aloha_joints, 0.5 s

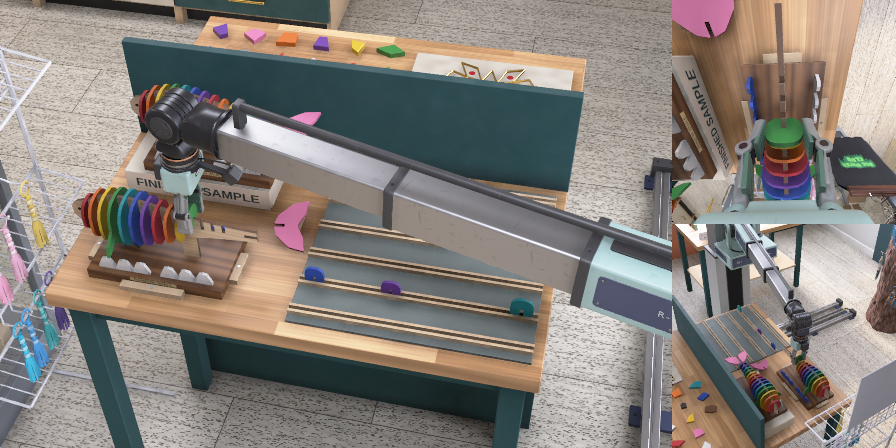R joints 13 92 275 275 0 -91 -14, 1035 -235 120, 2 -1 -100, 0 100 -1, 44. Torso joints 654. Base. Camera 412 955 1384, 20 -68 -70, -97 -25 -4
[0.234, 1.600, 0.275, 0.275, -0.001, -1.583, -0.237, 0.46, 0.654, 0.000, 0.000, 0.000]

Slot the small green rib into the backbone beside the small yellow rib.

[0.233, 1.592, 0.277, 0.277, -0.002, -1.580, -0.236, 0.36, 0.654, 0.000, 0.000, 0.000]
